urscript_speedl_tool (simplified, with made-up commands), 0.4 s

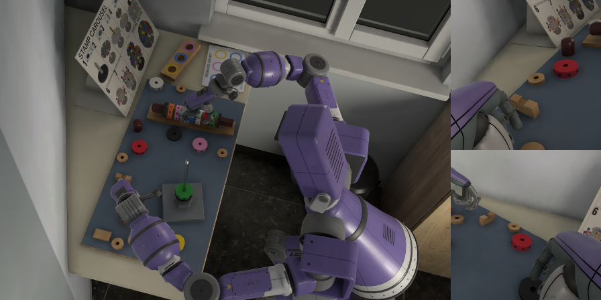R 70 1442 998, 1 94 -35, -100 0 -3, 26, tips 16 18 106, 16 76 107, 6 43 75, -10 40 66. L -112 1505 752, 25 94 23, 67 0 -74, 27, tips 16 -18 107, 16 -75 108, 6 -44 74, -10 -40 66. Base. Camera 1539, 10 84 53, 99 -12 0

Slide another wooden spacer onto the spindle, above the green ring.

right: speedl(in_tool([-0.215, -0.043, -0.075, 0.00, 0.00, 0.00]), a=5)
right: rq_move(184)
right: set_thumb([0.000, 0.000, 0.000])
right: set_index([0.000, 0.000, 0.000])
right: set_middle([0.000, 0.000, 0.000])
right: set_ring([0.000, 0.000, 0.000])
left: speedl(in_tool([0.000, 0.000, 0.000, 0.00, 0.00, 0.00]), a=5)
left: rq_move(183)
left: set_thumb([0.000, 0.000, 0.000])
left: set_index([0.000, 0.000, 0.000])
left: set_middle([0.000, 0.000, 0.000])
left: set_ring([0.000, 0.000, 0.000])
set_base([0.000, 0.000, 0.000])
